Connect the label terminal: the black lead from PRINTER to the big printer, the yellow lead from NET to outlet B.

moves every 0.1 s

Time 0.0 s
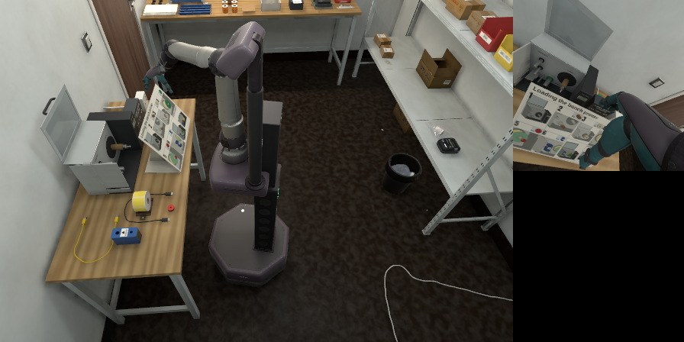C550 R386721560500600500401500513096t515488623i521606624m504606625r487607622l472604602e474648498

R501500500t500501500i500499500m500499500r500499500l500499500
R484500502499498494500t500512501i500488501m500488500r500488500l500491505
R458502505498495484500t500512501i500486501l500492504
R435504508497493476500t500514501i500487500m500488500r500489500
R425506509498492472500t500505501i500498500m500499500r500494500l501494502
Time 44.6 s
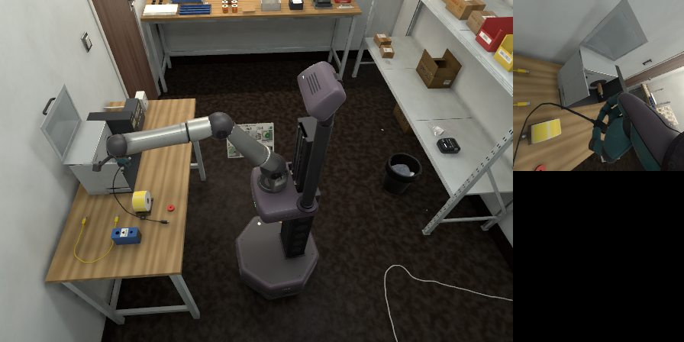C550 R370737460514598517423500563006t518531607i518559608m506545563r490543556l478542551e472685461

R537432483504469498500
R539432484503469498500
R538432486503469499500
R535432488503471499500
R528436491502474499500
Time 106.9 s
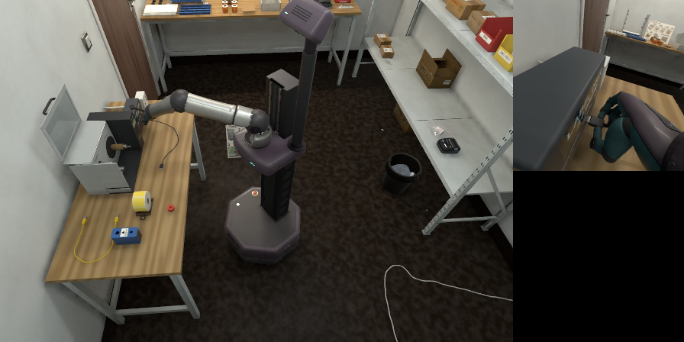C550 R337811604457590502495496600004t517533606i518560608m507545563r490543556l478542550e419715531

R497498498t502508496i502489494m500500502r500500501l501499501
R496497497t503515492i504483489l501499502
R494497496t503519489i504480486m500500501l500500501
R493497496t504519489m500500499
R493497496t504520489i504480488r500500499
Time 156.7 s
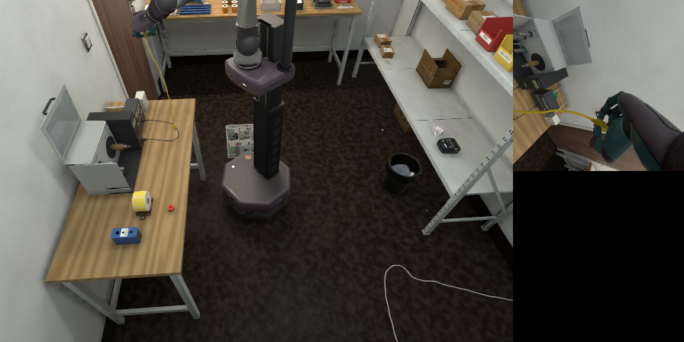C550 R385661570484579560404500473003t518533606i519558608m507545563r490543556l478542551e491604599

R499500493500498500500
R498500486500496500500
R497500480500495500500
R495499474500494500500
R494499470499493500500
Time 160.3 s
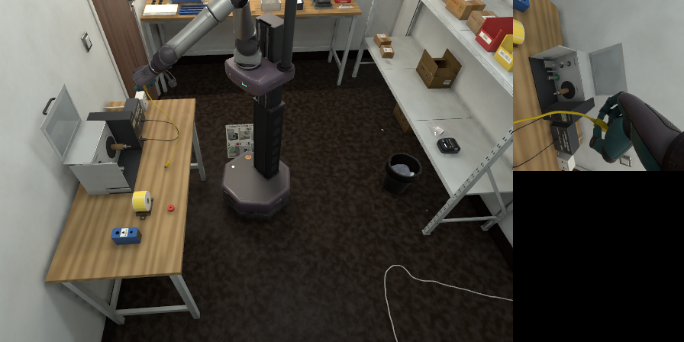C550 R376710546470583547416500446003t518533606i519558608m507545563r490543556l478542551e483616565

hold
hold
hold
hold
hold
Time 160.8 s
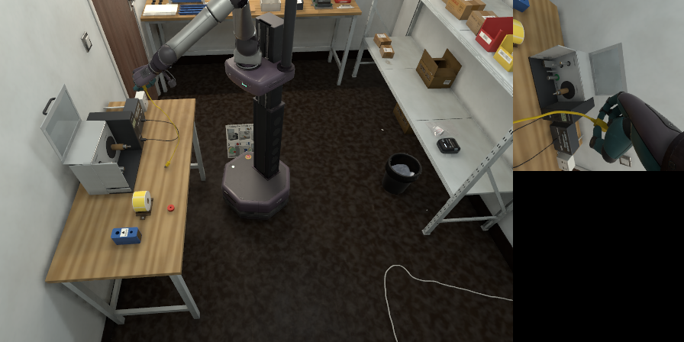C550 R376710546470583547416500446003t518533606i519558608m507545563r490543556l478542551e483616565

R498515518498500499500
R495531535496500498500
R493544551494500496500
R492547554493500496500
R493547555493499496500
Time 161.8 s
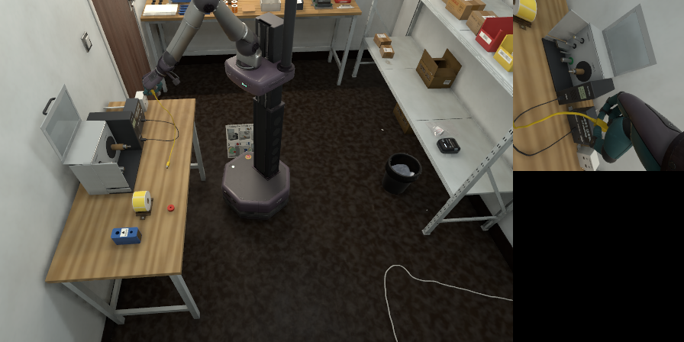C550 R369744582477592532420500440003t518533606i519558608m507545563r490543556l478542551e454623570

R492551550492486494500
R492552550492483493500
R491553549491481492500e434542548
R491553549491479492500
R492554547492477491500
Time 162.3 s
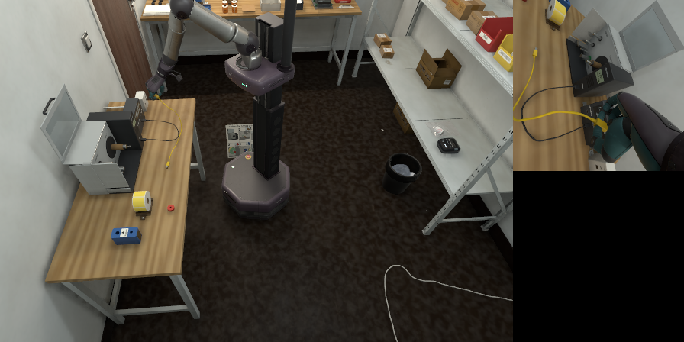C550 R365766602480597516438500422003t518533606i519558608m507545563r490543556l478542551e426637587

R492555547493476491500
R493556544494477491500
R493556541495477491500
R495556536496479491500
R496556532497480492500
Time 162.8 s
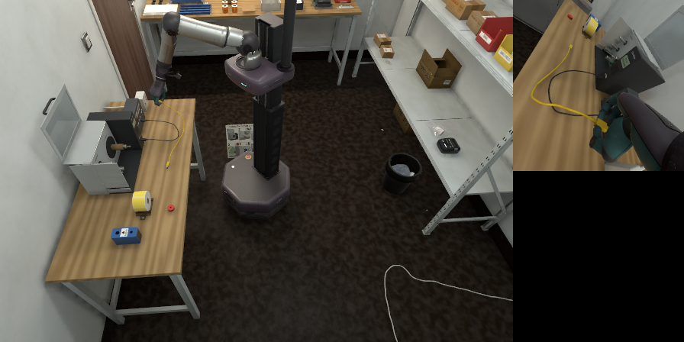C550 R361790618491600503466500406003t518533606i519558608m507545563r490543556l478542551e408664605

R497556527498481493500
R498555523498483494500
R499549518499485495500
R500543514499488496500
R500533510500490497500
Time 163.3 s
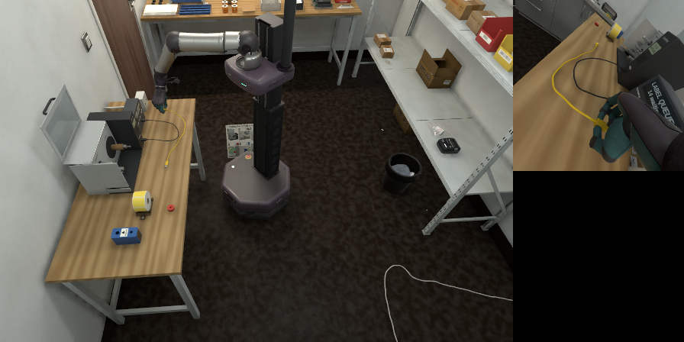C550 R360811627499600500489500401003t518533606i519558608m507545563r490543556l478542551e403692615

R500524506500493498500
R500514503
R501506501500498500500
R501501501
hold
hold
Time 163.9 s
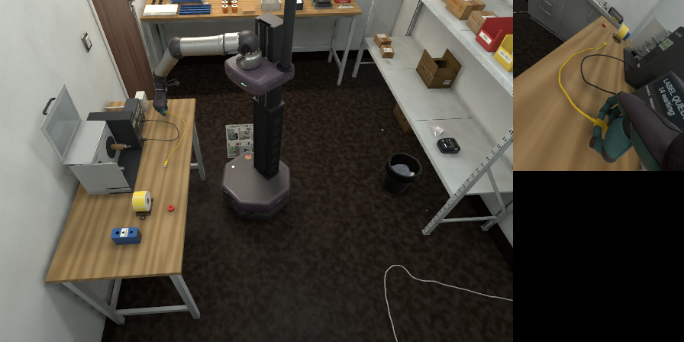C550 R360816628501600500494500400003t518533606i519558608m507545563r490543556l478542551e404701618

hold
hold
hold
R502499498
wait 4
R501503499499502499500
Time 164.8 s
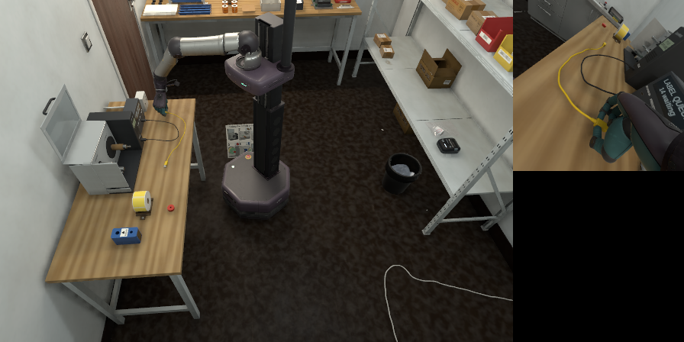C550 R360816628500600500494500400003t518533606i519558608m507545563r490543556l478542551e404700617

R501508498497504498500
R501513498496505497500
R500513498496506497500
R500509499
hold
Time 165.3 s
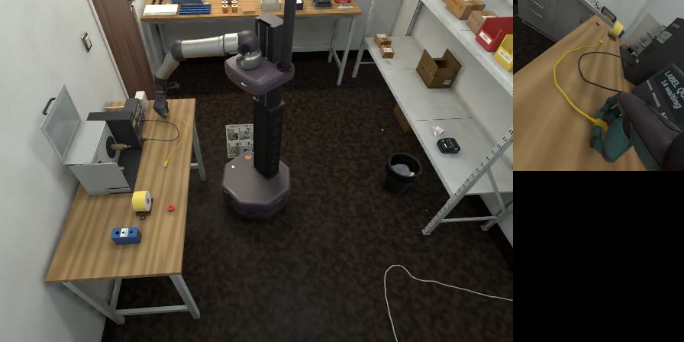C550 R360821627504600496487496401003t518533606i519558608m507545563r490543556l478542551e405706620

hold
hold
Rt500502500
Rt500501500i500498499
Rt500499500i500501500
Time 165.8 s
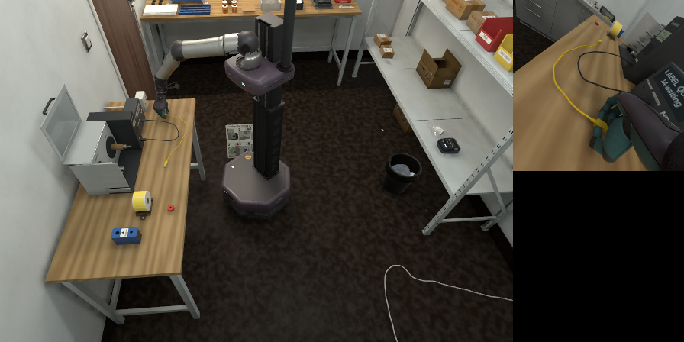C550 R360821627504600496487496401004t518533606i519559608m507545563r490543556l478542551e405706621

Rt500496501i500503500
Rt500494501i500505500
Rt499490500i498511500m500499505r500498504l501498503
Rt499489500i498509500m500498507l500499503
Rt499491500i499505500m500498507r500498507l500499504
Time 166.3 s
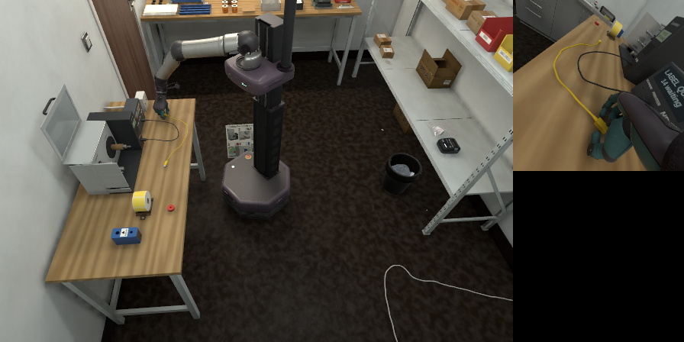C550 R360821627504600496487496401019t517522606i517570608m507543568r490541559l478541554e405706620

Rt499494500m499500506l500499502
Rm499500505r500500504l500500502
Rt500499500r500500502l501498503
Rt501500500r500500502
Rr500500502l501499503
Rt502501500
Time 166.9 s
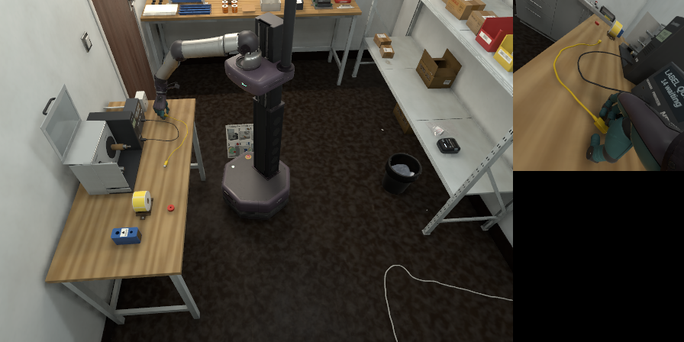C550 R360821627504600496487496401022t517520606i517570608m506543574r490540566l479539559e405706620

R502500499t501502500
R502494499t500502500
R501484499t500502500
R500471500t500503501
R501461500
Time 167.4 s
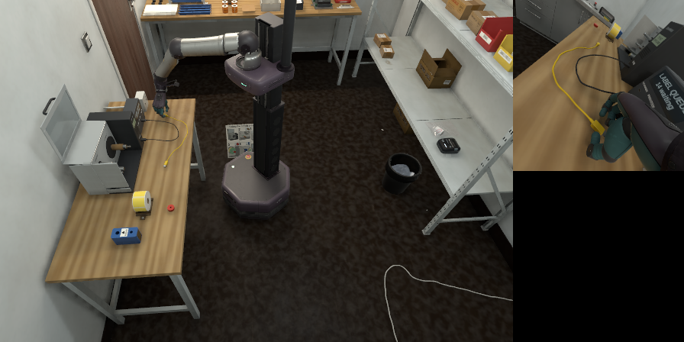C550 R360815627504600496487496401018t517523606i517570608m506543574r490541566l479539559e404702619

R501452500
R501445500
R501451500
R502468500
R502486499
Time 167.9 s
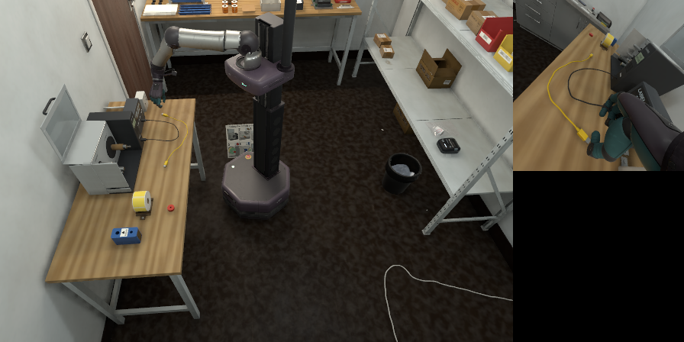C550 R360798627504600496487496401017t517524607i517570608m506543574r490541566l479539559e403686615

hold
hold
R501499500
hold
B500500495
B500499485
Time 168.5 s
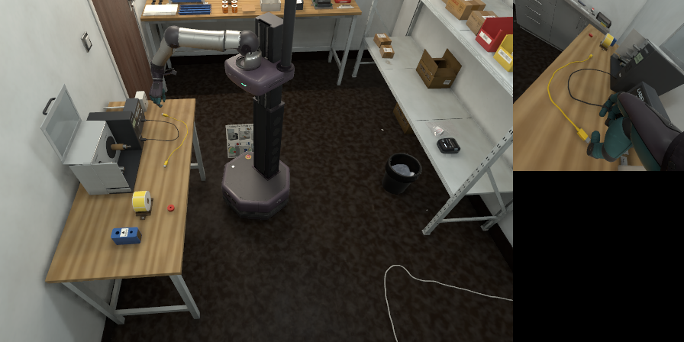C550 R360797627504600496486496401017t517524607i517570608m506543574r490541566l479539559e403685615

B500498473
B499498462
B499498452
B499497443
B499496435
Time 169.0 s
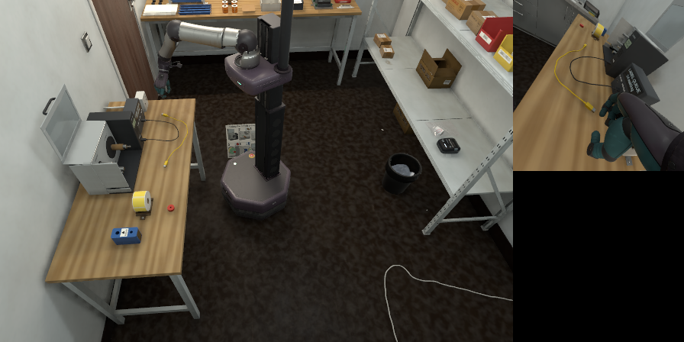C550 R363797652503600495470496405017t517524607i517570608m506543574r490541566l479539559e403685630

B498495428
B498495423
B498496420
B498496418
B498495417
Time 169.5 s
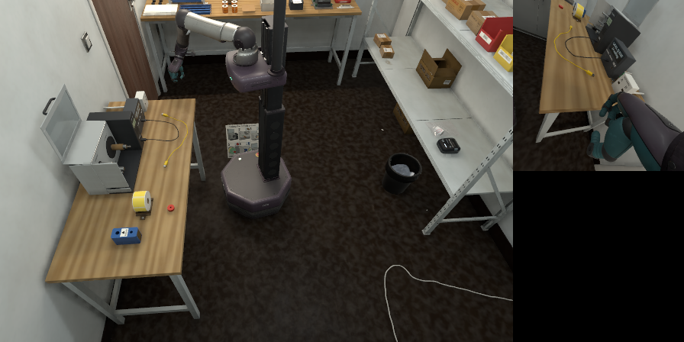C550 R377797692502600494444496417017t517524607i517570608m506543574r490541566l479539559e409685659

B499495418
B499496421
B499496426
B498496432
B498496439
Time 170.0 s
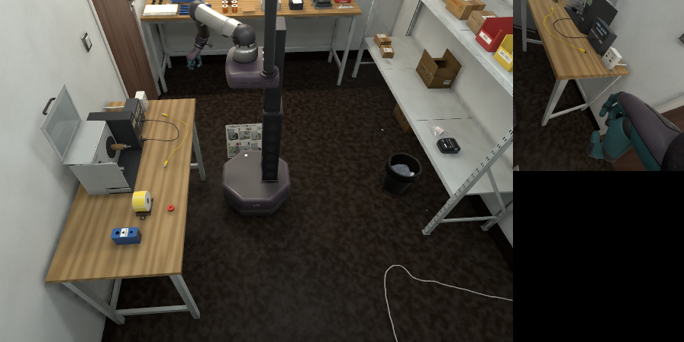C550 R399797726500600494424496435017t517524607i517570608m506543574r490541566l479539559e422685686

B499497447
B499497457
B500498467
B500499478
B500500489
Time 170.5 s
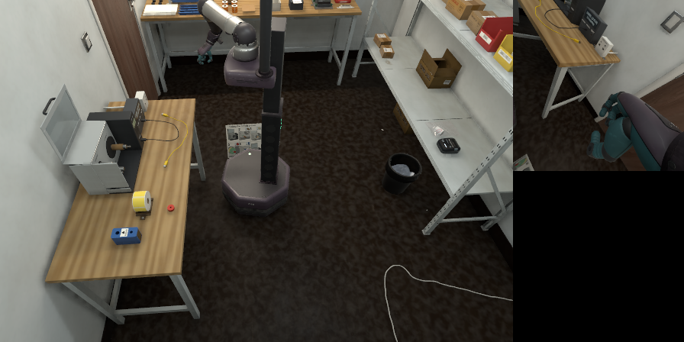C550 R413797739499600494417496445017t517524607i517570608m506543574r490541566l479539559e432685698

hold
hold
hold
hold
R492499480498513499500i500499499
R483499461496525498500t499503499i500496499m500500498r500500498l500501499
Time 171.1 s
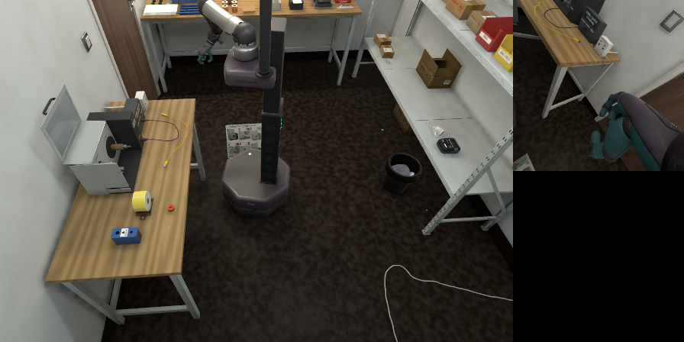C550 R413797738499600494415496447017t517524607i517570608m506543574r490541566l479539559e432685698

R476499444495535497500t500500499i500499499m500501500r500499500l500501500
R475499439494538497500t500503499i500497499m500500499r500500499l500500499
R476499439494540498500t500499501i500501501m500500501r500500501l500500501
R476499439493540499500t500499501
R477499439493539500500
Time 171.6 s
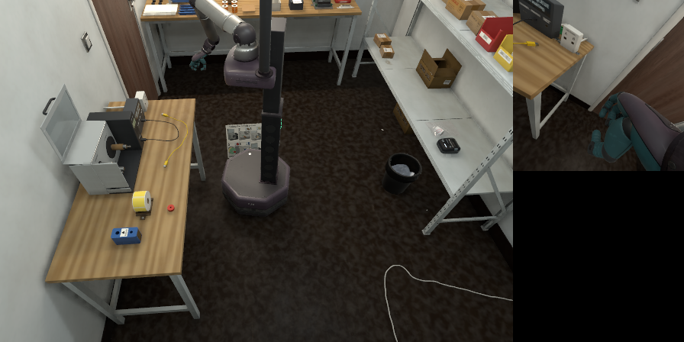C550 R402797714497599486400496499015t517526607i517568608m506543574r490540566l479539559e424670687

R477499439493539500500
R477499439493539501500
R476499439493539502500e475490460
R477500439494539503500e469495450
R477500440494540503500e467498441
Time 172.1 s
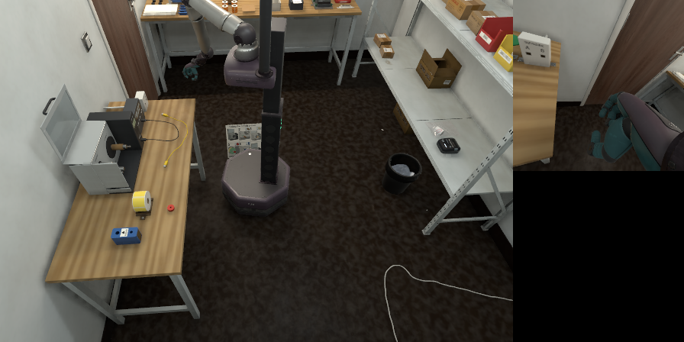C550 R392797688485597480415498552016t517525607i517568608m506543574r490540566l479539560e416663673

R478500440495540504500
R478500440496540504500
R477499439496540505500
R477500439497540506500
R476499439497540507500
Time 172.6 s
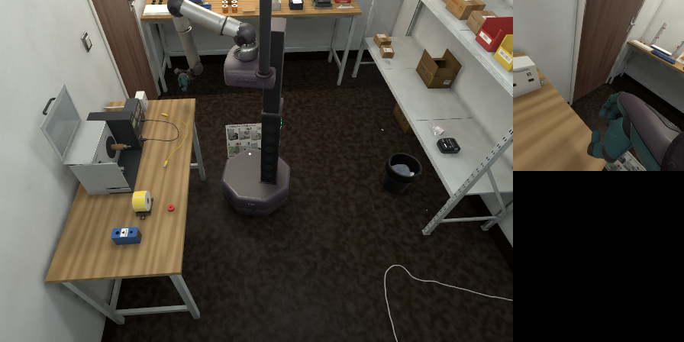C550 R382797663469594486457499590016t517525607i517569608m506543574r490540566l479539560e405663644

R476500438498540507500
R475500437499540507500
R475501436499539507500e498513453
R475503436500540507500
R477509439500539506500
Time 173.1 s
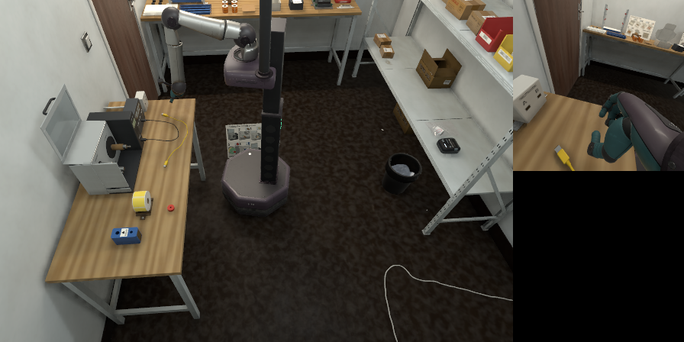C550 R372797640458590503506499600016t517525607i517569608m506543574r490540566l479539560e404666619

R482526450500532504500
R488542464500523503500
R495538481500513502500
R498523493
hold
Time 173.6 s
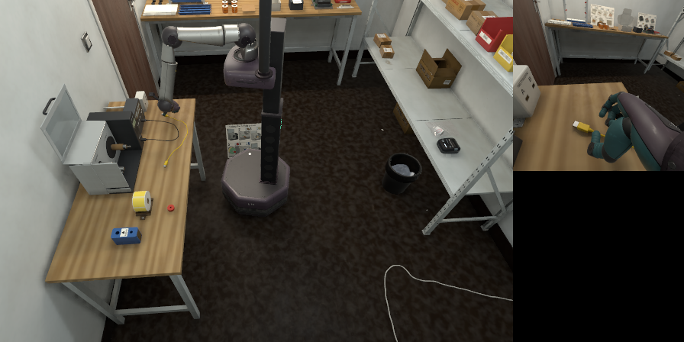C550 R366809624457588520543500590016t517525607i517569608m506543574r490540566l479539560e401685612

R501501501
R501499501500500500500
hold
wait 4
R501499502
hold
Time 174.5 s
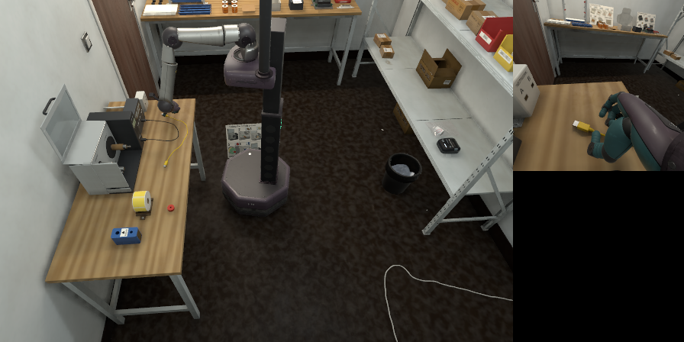C550 R366810624457588520543500590016t517525607i517569608m506543574r490540566l479539560e401685613

hold
R496508504t500502499i500498499
R490517507t500505498i500496498m500500498r500500497l500500498
R487523509t500502499i500498499m501500500r499500500l501500500
R488523508t500500501i500501501m500500501r500500501
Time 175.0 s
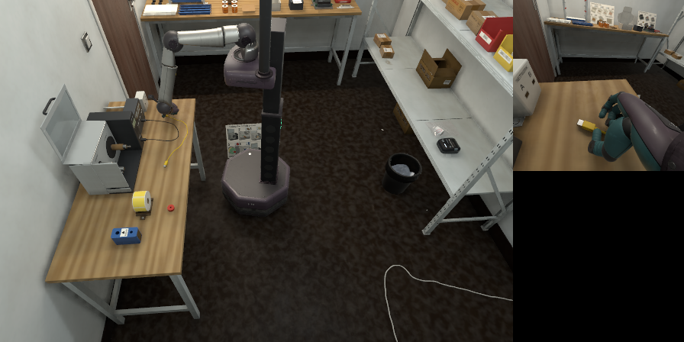C550 R362815626457588521543500590012t517528605i518566607m506543573r490540565l479539559e401690613

R492519506t500498501
R495514504i500501501
R497511503
R498510502
hold
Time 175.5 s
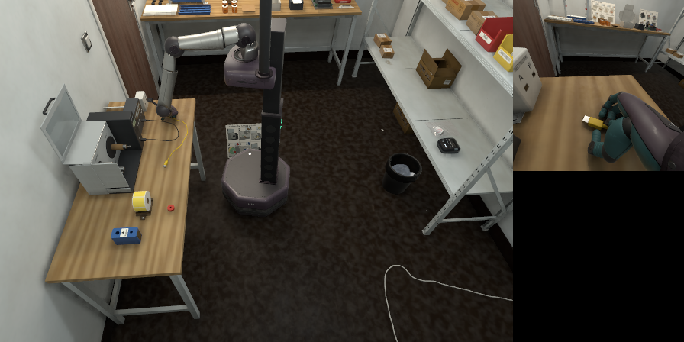C550 R360821627457588521543500590014t517526606i517568608m506543574r490540566l479539560e401697614

R500504501
hold
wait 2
Rt500504501i500495500
hold
hold
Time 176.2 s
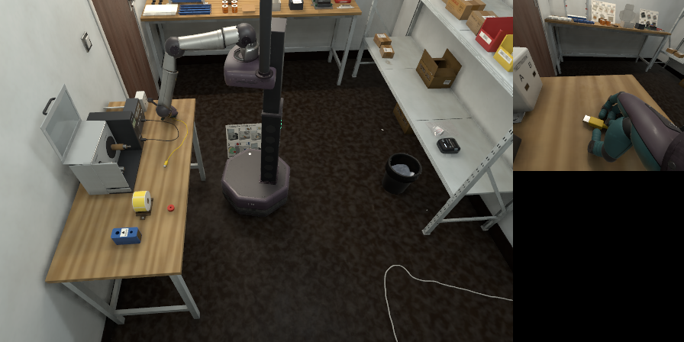C550 R360821627457588520543500590012t518528606i518566607m506543574r490540566l479539560e401698614

Rt500503501i501496501
Ri500496501
Rt499498501i500496501
Ri500495500
Rt499497500
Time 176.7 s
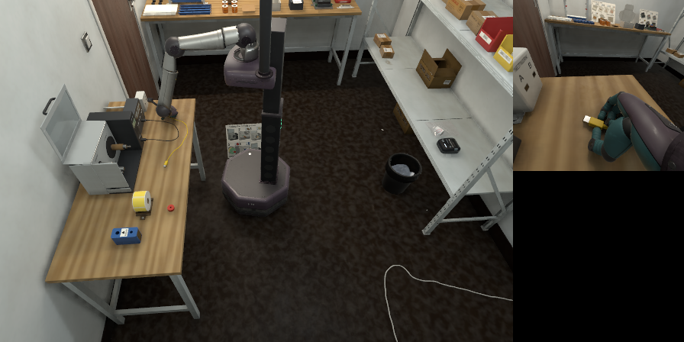C550 R360821627457588521543500590007t518530606i518560608m506543574r490540566l479539560e401698614

Ri500495500
Ri500496501
Ri500496501
Rt499500500i500501500
Rt499503500i500499499m500501498r500500498l500500498
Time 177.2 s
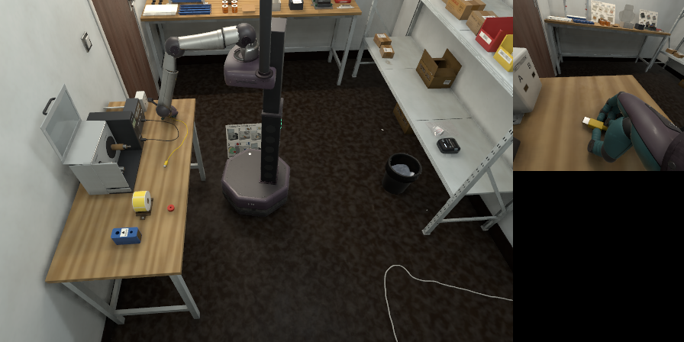C550 R360821627457588521543500590006t518529606i519556607m506543574r490540566l479539560e401698614

Rt500505499i501498498m500500497r500500497
Rt500503500m500500497l500500497
Rt500503500i501495499m500500497r500500497
Rt499502499m500500497r500500497l501500498
Rm500500497r500500497l501501498
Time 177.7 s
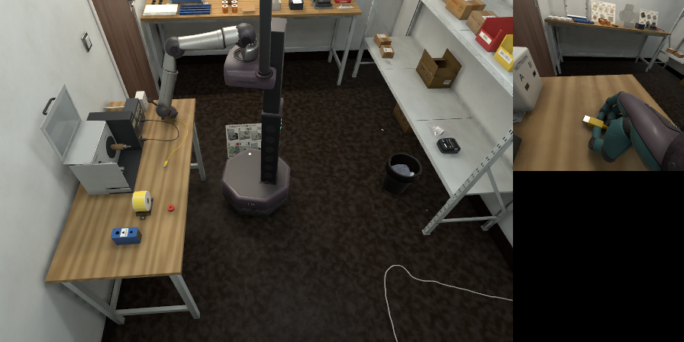C550 R360821627457588521543500590003t519532606i519557608m506544569r490540562l479540556e401698614

hold
Rm500500497r500500497l500500498
R501501501
R501493501m500500497r500501497l500500498
R501482501
R501466501t499501499m500501498l500501498
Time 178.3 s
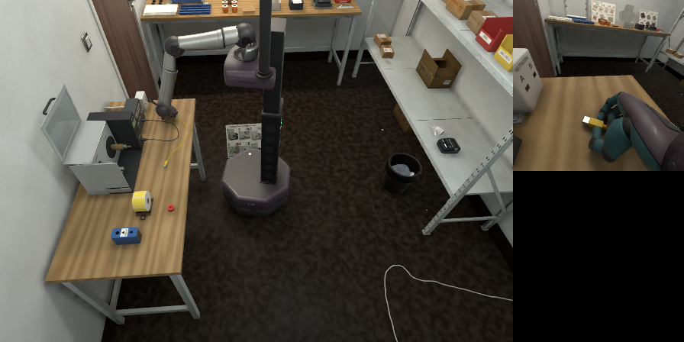C550 R360819627457588520543500590003t518532606i519557608m506544565r491541557l479540553e401696614

R502455500500498500500t499500499i500497498m500501500r499502500l500501499
R506454497500491500500m500500502r499501501l500500501
R511461495500483500500r499500502e505453493
R515474492500477500500m500500503r500499502l500499502e507461486
R517487491500474500500
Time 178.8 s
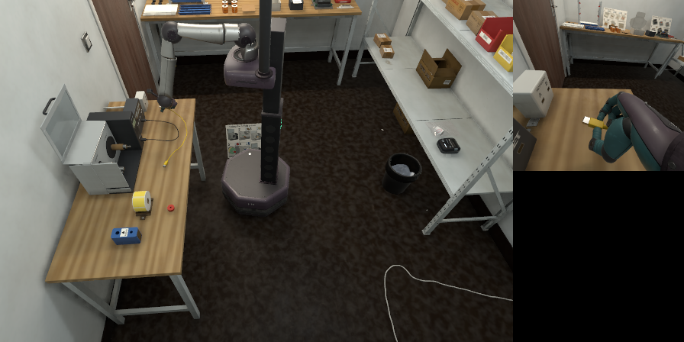C550 R362803625454588514529500596004t518531606i519556608m506544566r490541559l478540553e402678613

R516498490500473500500
R512506491500473500500
R500517492500478500500
R489525494500485500500
R487522497
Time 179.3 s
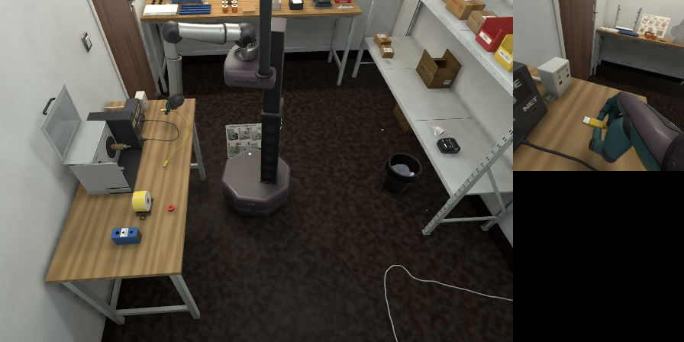C550 R364807621453588498495500600004t518531606i519556608m506544567r490541559l478540554e403677607

hold
R498503500
hold
hold
R485499499
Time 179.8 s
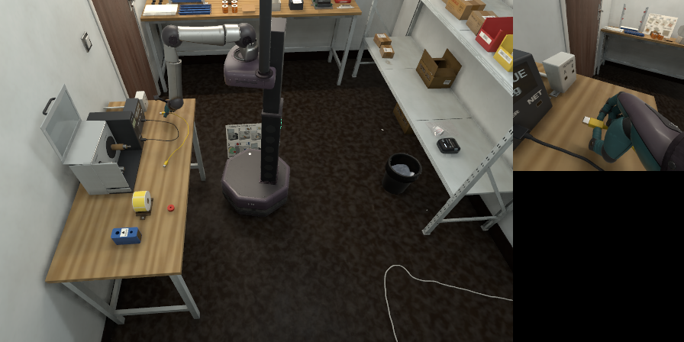C550 R362810620453588497492500600004t518531606i519556608m506544567r490541559l478540554e403680607

R469499498501501499500
R456499498501502499500
R455499498502503499500t501500500r500500501l501500501
R462498498501502499500
R472498498
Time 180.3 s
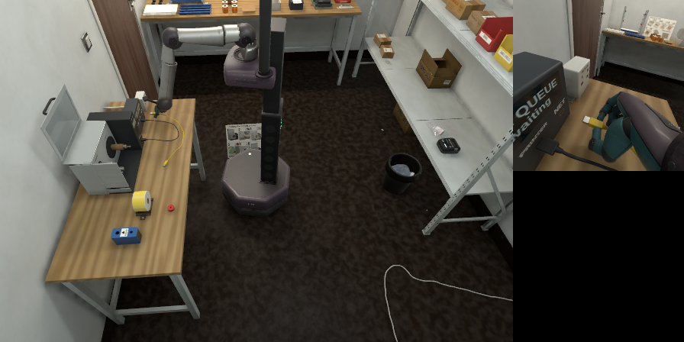C550 R348810619453589499495498600005t518531606i519556608m506544567r490541560l479540554e402685610

R478499500
R482499500
R488499500
hold
hold
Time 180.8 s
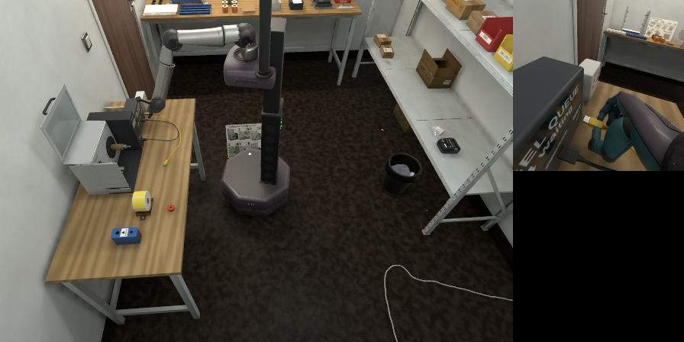C550 R340810618454589500495498600005t519530606i519556608m506544567r490541560l479540555e401688612

hold
R499499501500496499500
R498499501500494498500
R498499502500494498500
hold
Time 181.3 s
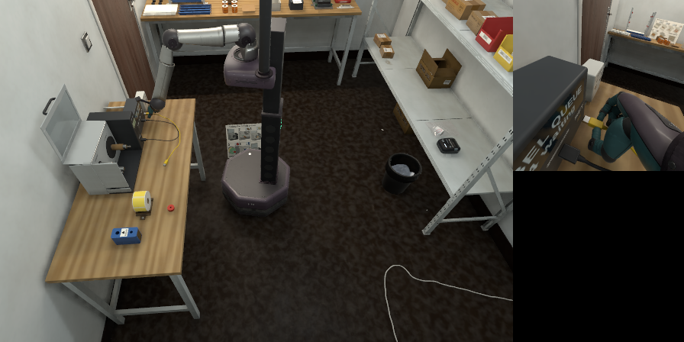C550 R339810618456590497490498599005t519530606i519556608m506544567r490541560l479540555e401687612

R501499501
hold
hold
R498499500
R494500500
R492500500
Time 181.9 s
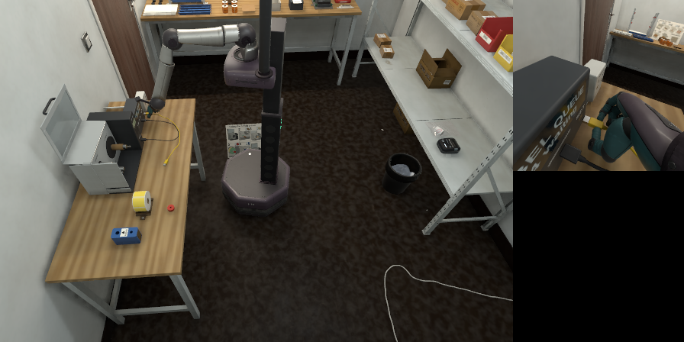C550 R338810618456590497489498599005t519530606i519556608m506544567r490541560l479540555e401687613

R492500500
R495499501
hold
hold
hold
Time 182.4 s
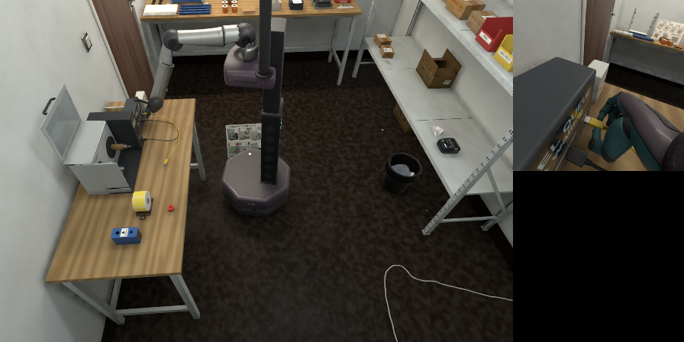C550 R336810618456590497489498599005t518530606i519556608m506544567r490541560l479540555e401689613

R498499500t500506498i501494497
R496498500t500512495i502488493r500500499l500501499
R494497500t502518491i504483488m500500498r500501498l500501498
R493497500t502519489i504480485m500500497r500501497
R494498499t503520488i503478484l500501498
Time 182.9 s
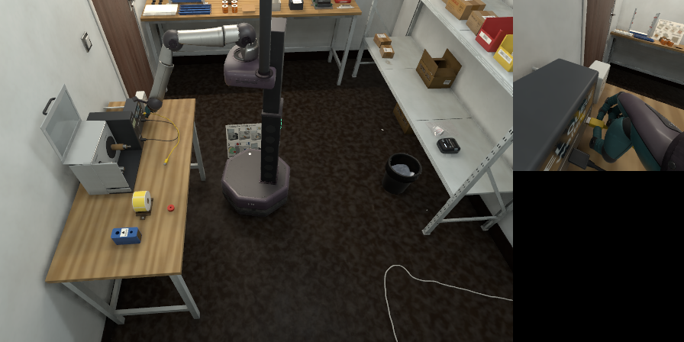C550 R335810618456590497489498599003t517533606i519557608m506544566r490542559l478541553e401689614

Rm500501498r500501498l500501498
Rm500501498
Rr500501499
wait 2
R495497500
R493497499
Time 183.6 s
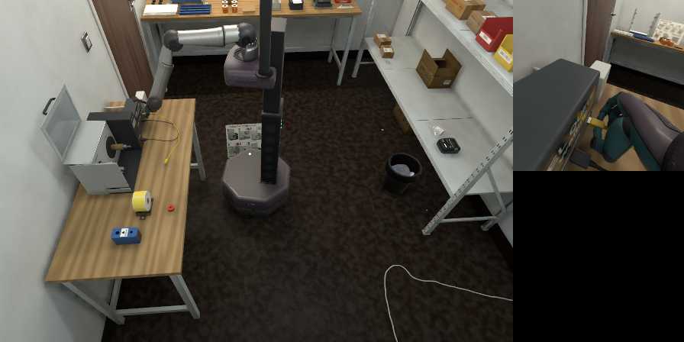C550 R334810618456590497489498599003t517533607i518557609m506545563r490543556l478542551e401689614

R490496499
R489496499500500500500
R490496499
hold
hold
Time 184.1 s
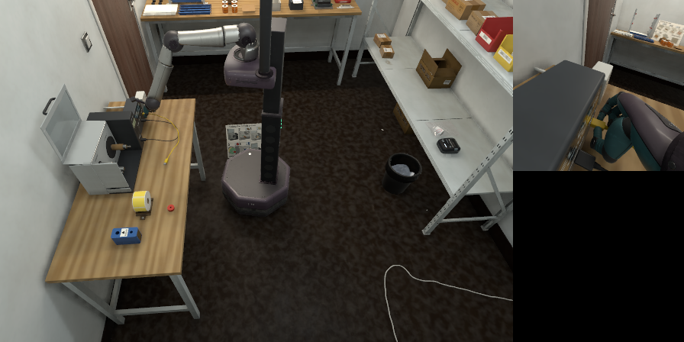C550 R333810618457590497489498599003t516533607i518557609m506545563r490543556l478542551e401690614

hold
R498498499
R501499500
R502499500
R503499500
hold
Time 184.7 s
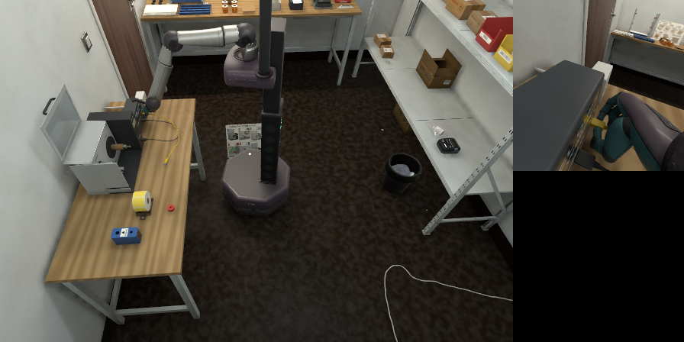C550 R333810617456590497489498599003t517533607i518557609m506545563r490543556l478542551e401690614

hold
R500499500t503516490i504481487m500500499r499500499l500500499
R498498500t502512493i503484490r499501498
R496498500t502508495i503487492
R494497500t502511494i503485491
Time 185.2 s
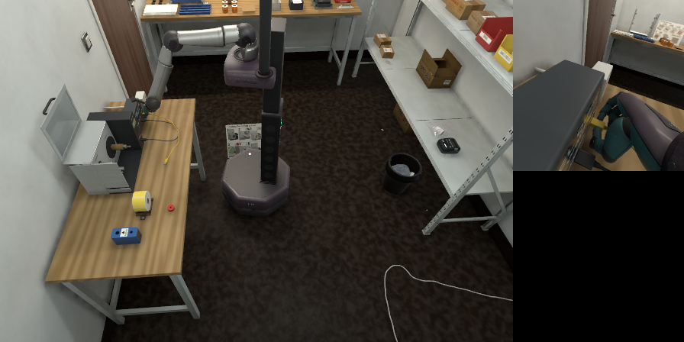C550 R333810617457590497489498599003t518533607i518557609m506545562r489544555l478542550e401690614

R493497500t503513492i504483489r500499500
Rt503515491i504482488
R493497500t504517490i505480486
Rt504519488i505478484m500500501
Rt504520487i505477483
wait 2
R497498500
